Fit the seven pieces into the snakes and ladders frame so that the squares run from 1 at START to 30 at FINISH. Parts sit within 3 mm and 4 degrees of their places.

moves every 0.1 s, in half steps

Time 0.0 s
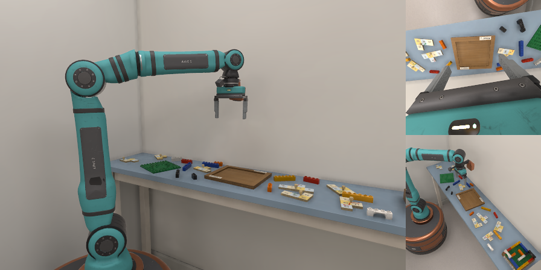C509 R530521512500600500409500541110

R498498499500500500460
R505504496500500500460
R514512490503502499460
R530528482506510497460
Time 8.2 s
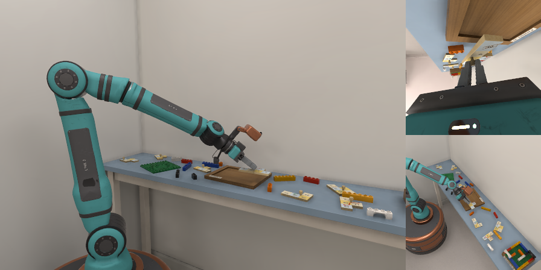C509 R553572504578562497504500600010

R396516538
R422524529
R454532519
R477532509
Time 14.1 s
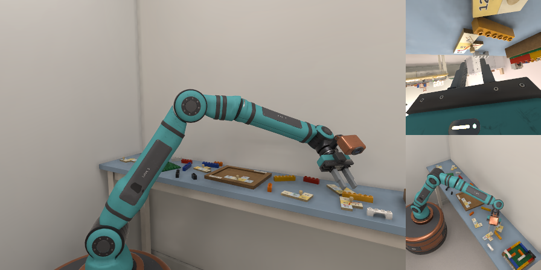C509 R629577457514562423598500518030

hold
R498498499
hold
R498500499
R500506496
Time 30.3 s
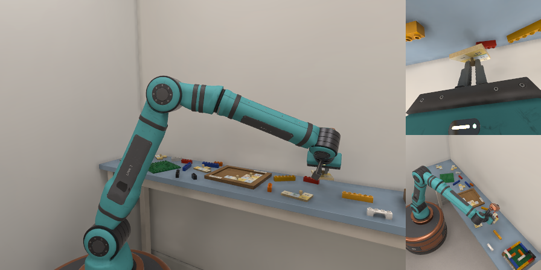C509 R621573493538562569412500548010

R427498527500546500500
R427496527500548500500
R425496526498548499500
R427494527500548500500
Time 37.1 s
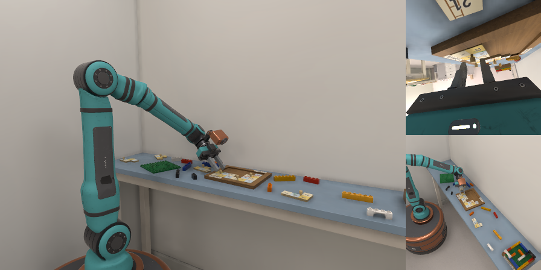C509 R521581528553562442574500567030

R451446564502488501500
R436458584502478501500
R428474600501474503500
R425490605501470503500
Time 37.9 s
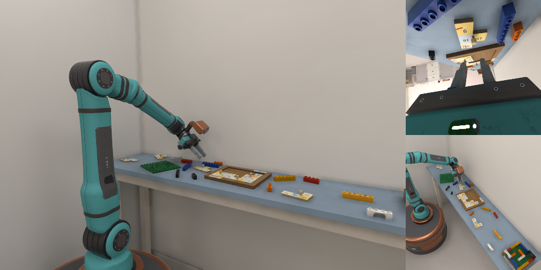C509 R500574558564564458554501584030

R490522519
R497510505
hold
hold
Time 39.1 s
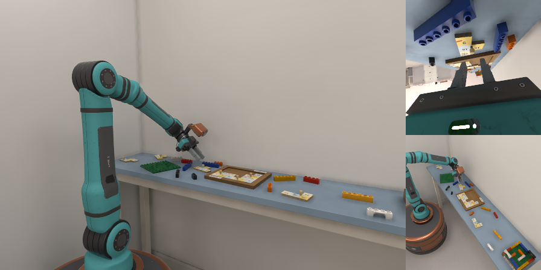C509 R499577561565565459553501585030

R507518495
R514532491
R519540490500498500500
R516536490
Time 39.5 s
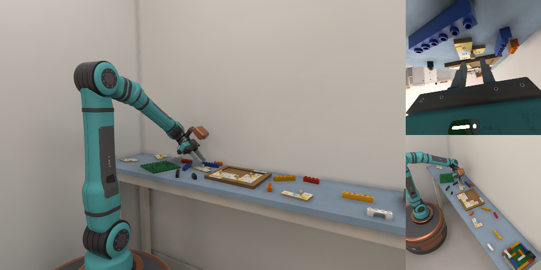C509 R501582560565565459553501585030

R511526492
hold
hold
hold
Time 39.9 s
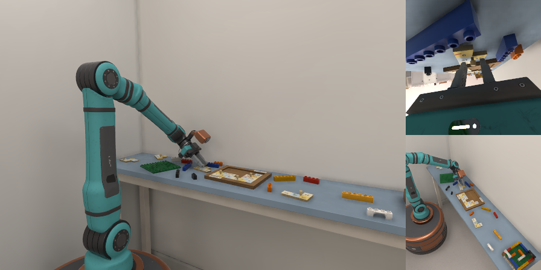C509 R503586559565565460552501585030

R498498499501500498470
hold
hold
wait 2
R501494498
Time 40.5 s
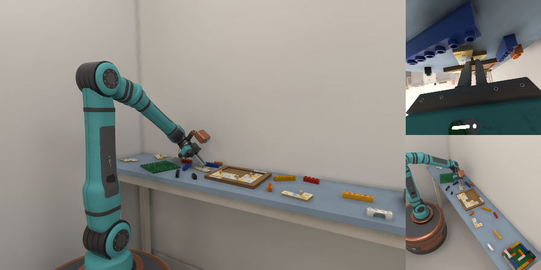C509 R502586559565564460552500585010

R501486498
R501476498
R498468499
R498470499
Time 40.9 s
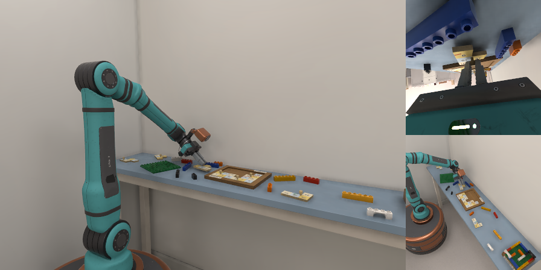C509 R503583559565564460552500585010

R498476499
hold
hold
hold
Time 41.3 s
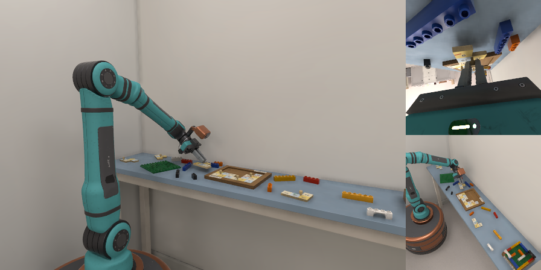C509 R503580559565564460552500585010

R503482495
R509468491500496500500
R521460482500484500500
R534466475500470500500
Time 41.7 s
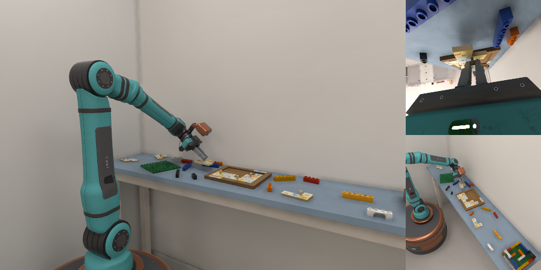C509 R505575557567565463548500588010

R538476470500458500500
R539482473500454500500
R535490476501452498500
R535494476501452498500
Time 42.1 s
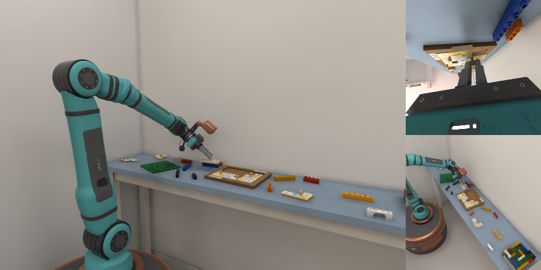C509 R512573553574565482523501597010

R535496476501452498500
R534496477502452501500
R534496477502452501500
R533496476503452499500
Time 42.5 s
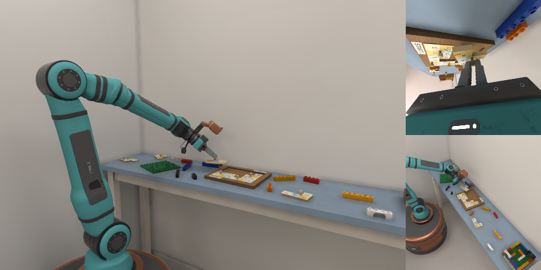C509 R518573549576565504494500600010

R531498476501454498500
R528500476501456498500
R526498480500460500500
R524498481500464500500
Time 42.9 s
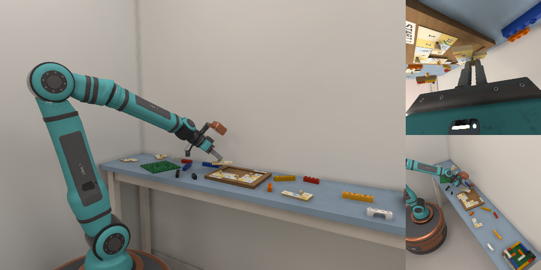C509 R524573545572565524468500595010

R517498484500470500500
R516498486501474498500
R514498487500478500500
R514496487500480500500
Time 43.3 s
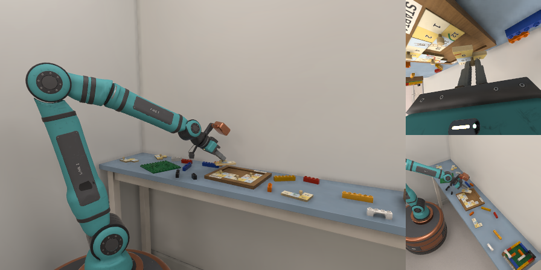C509 R527573543568565535454500589010

R511498488500480500500
R511498488501480498500
R511498488500480500500
R513496489500478500500
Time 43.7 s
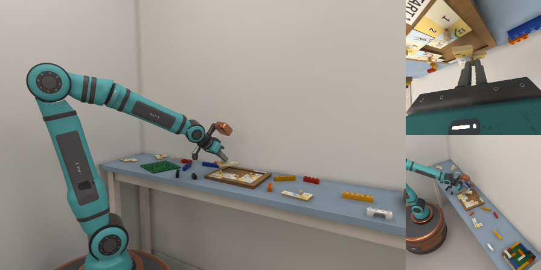C509 R529573541563565543444500583010

R514496487500476500500
R517498484501472498500
R521498482500466500500
R525498479500460500500
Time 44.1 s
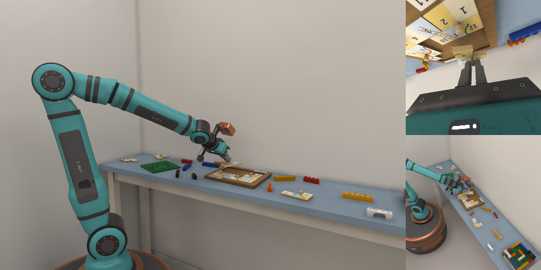C509 R532573538554565553430500571010

R525498477500454500500
R526500473501452498500
R526502471501452498500
R529506470500456500500
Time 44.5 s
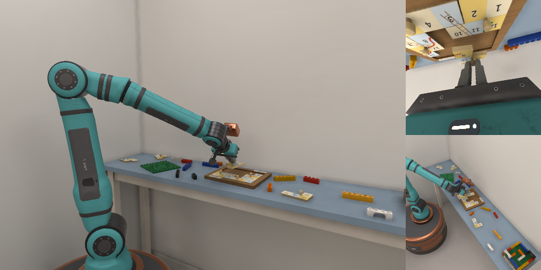C509 R537573534538564567413500549010

R529514470500464500500
R529522470500476500500
R521528477
R509528487500496500500
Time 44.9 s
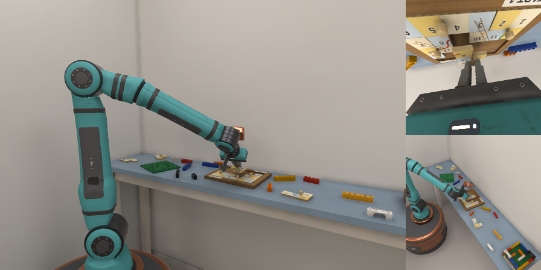C509 R542577529528564571407500536010

R500524496
R498514499
R498506499
hold
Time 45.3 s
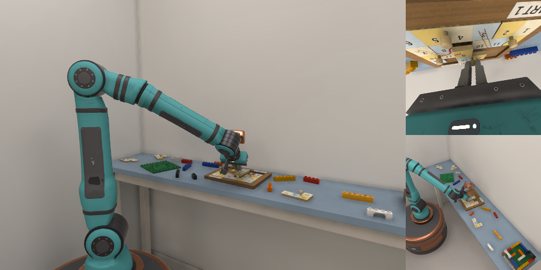C509 R542581529528565571407500536010

hold
hold
hold
hold
hold
R497496501
hold
hold
R496496498
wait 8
R498498499
R499500497
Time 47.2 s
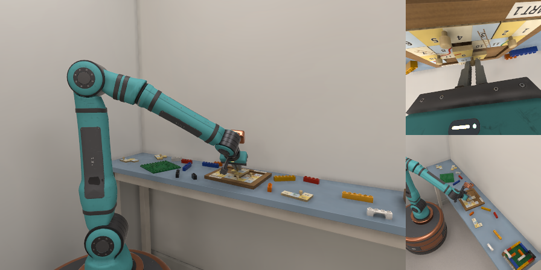C509 R542580529528565571407500536010

hold
R499502497
R498504499
R498506499
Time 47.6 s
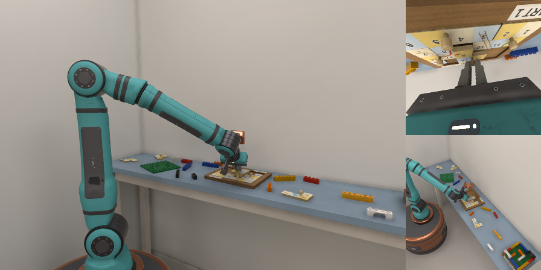C509 R542581529528564571407500536010

R496508498
R496508498
R495508497
R496506498
